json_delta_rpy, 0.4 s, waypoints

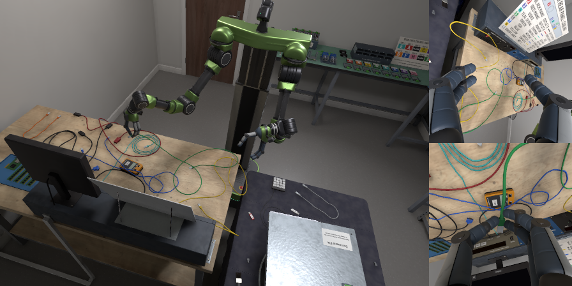R 647 -537 1079, 30 9 -95, 9 99 12, 6, tips 0 -11 144, 12 13 146, -12 12 147. L 644 134 1235, 62 -47 -63, 11 -75 66, 84, tips 0 51 145, 12 -50 147, -12 -50 147. Base. Camera 1511 200 2107, -68 -19 -70, -34 94 8

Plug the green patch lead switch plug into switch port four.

{"right": {"position": {"x": -6.1, "y": -20.0, "z": 5.6}, "rotation": {"roll": -0.6, "pitch": -2.5, "yaw": -0.1}, "grip": 0.00, "thumb": {"thumb_x": 0.0, "thumb_y": 11.3, "thumb_z": -5.1}, "index": {"index_x": 0.0, "index_y": -9.4, "index_z": -4.1}, "middle": {"middle_x": 0.0, "middle_y": -13.2, "middle_z": -5.2}}, "left": {"position": {"x": 0.7, "y": 0.4, "z": -0.4}, "grip": 0.67, "thumb": {"thumb_x": 0.0, "thumb_y": 0.2, "thumb_z": 0.0}, "index": {"index_x": 0.0, "index_y": -0.3, "index_z": 0.0}, "middle": {"middle_x": 0.0, "middle_y": -0.3, "middle_z": 0.0}}}
